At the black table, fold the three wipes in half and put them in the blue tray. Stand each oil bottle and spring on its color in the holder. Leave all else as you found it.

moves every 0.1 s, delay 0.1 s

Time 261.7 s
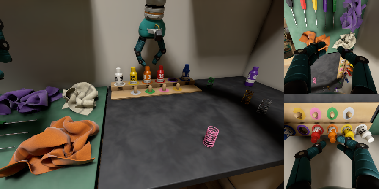C528 R508529372495597524403500477027t500477645i512522646m488521646e571475313 L440513301493594534483466592030t500524645i512476646m488477646e380442247 E486529

R530496489501501501500
R532498492
R532500494500501500500
R533500496
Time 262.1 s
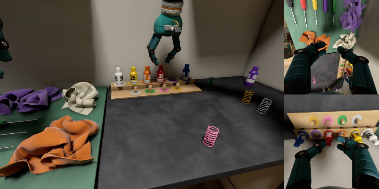C528 R521527368494596526402500479027t500477645i512522646m488521646e586473310 L440513301493594534483466592030t500524645i512476646m488477646e380441247 E486529

R535500497
R537500498500501500500
R538500499
R540501500
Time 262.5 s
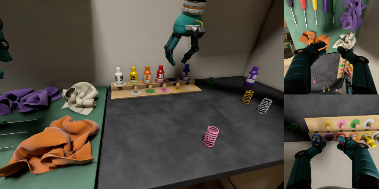C528 R536527366495596526402500480027t500477645i512522646m488521646e598472305 L440513301493594534483466592030t500524645i512476646m488477646e380441247 E486529

R540500502
R540500503500501500500
R541500503e521490484
R540500504e519490484
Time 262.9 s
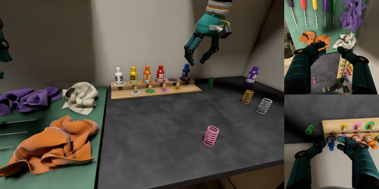C528 R554527367495596526402500481027t500477645i512522646m488521646e609470298 L440513301493594534483466592030t500524645i512476646m488477646e380441247 E486529

R541500506501500500500e517492485
R542502507
R544500507
R544500508
